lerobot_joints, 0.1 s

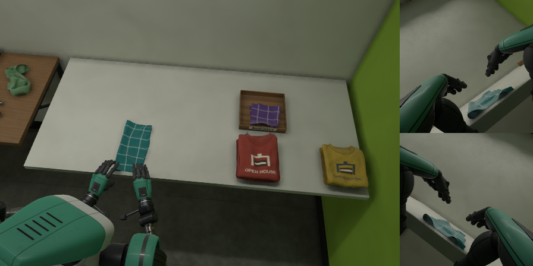R joints -7 6 -17 108 -26 3 28, 517 -56 824, 79 28 -54, 51 17 84, 96, tips 15 -9 124, 21 102 125, 4 102 126, -13 102 121, -28 101 104. L joints 57 47 -99 109 -65 -60 122, 516 50 833, 80 -29 -53, -49 19 -85, 96, tips 15 8 124, 21 -102 125, 4 -102 125, -12 -103 122, -28 -101 104. Torso joints 230. Base. Camera -207 -373 2262, 57 3 -82, 9 -100 2
{"right_j1.pos": -7.3, "right_j2.pos": 6.0, "right_j3.pos": -16.8, "right_j4.pos": 108.5, "right_j5.pos": -26.0, "right_j6.pos": 2.8, "right_j7.pos": 27.7, "right_grip.pos": 100, "right_thumb_x.pos": 14.6, "right_thumb_y.pos": -8.8, "right_thumb_z.pos": 124.0, "right_index_x.pos": 21.1, "right_index_y.pos": 102.4, "right_index_z.pos": 125.3, "right_middle_x.pos": 3.5, "right_middle_y.pos": 102.3, "right_middle_z.pos": 125.8, "right_ring_x.pos": -12.7, "right_ring_y.pos": 102.4, "right_ring_z.pos": 121.2, "right_little_x.pos": -28.1, "right_little_y.pos": 101.1, "right_little_z.pos": 104.1, "left_j1.pos": 57.5, "left_j2.pos": 47.0, "left_j3.pos": -99.3, "left_j4.pos": 109.4, "left_j5.pos": -64.6, "left_j6.pos": -60.3, "left_j7.pos": 121.6, "left_grip.pos": 100, "left_thumb_x.pos": 14.7, "left_thumb_y.pos": 8.4, "left_thumb_z.pos": 123.9, "left_index_x.pos": 21.2, "left_index_y.pos": -102.0, "left_index_z.pos": 125.5, "left_middle_x.pos": 3.7, "left_middle_y.pos": -102.3, "left_middle_z.pos": 125.2, "left_ring_x.pos": -12.1, "left_ring_y.pos": -102.6, "left_ring_z.pos": 121.8, "left_little_x.pos": -27.9, "left_little_y.pos": -101.3, "left_little_z.pos": 104.0, "t1.pos": 230.3, "forward.pos": 0.0, "left.pos": 0.0, "turn_left.pos": 0.0}

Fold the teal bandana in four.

{"right_j1.pos": -3.1, "right_j2.pos": 4.2, "right_j3.pos": -15.8, "right_j4.pos": 100.7, "right_j5.pos": -25.8, "right_j6.pos": 6.3, "right_j7.pos": 27.5, "right_grip.pos": 100, "right_thumb_x.pos": 14.6, "right_thumb_y.pos": -9.1, "right_thumb_z.pos": 124.6, "right_index_x.pos": 21.0, "right_index_y.pos": 102.4, "right_index_z.pos": 125.5, "right_middle_x.pos": 3.6, "right_middle_y.pos": 102.4, "right_middle_z.pos": 125.8, "right_ring_x.pos": -12.7, "right_ring_y.pos": 102.5, "right_ring_z.pos": 121.2, "right_little_x.pos": -28.0, "right_little_y.pos": 101.5, "right_little_z.pos": 104.2, "left_j1.pos": 57.2, "left_j2.pos": 43.4, "left_j3.pos": -99.1, "left_j4.pos": 101.4, "left_j5.pos": -66.3, "left_j6.pos": -58.6, "left_j7.pos": 126.1, "left_grip.pos": 99, "left_thumb_x.pos": 14.7, "left_thumb_y.pos": 8.5, "left_thumb_z.pos": 123.8, "left_index_x.pos": 21.2, "left_index_y.pos": -102.7, "left_index_z.pos": 125.5, "left_middle_x.pos": 3.7, "left_middle_y.pos": -102.5, "left_middle_z.pos": 125.2, "left_ring_x.pos": -12.1, "left_ring_y.pos": -102.8, "left_ring_z.pos": 121.8, "left_little_x.pos": -27.9, "left_little_y.pos": -101.5, "left_little_z.pos": 104.1, "t1.pos": 230.7, "forward.pos": 0.0, "left.pos": 0.2, "turn_left.pos": 0.0}
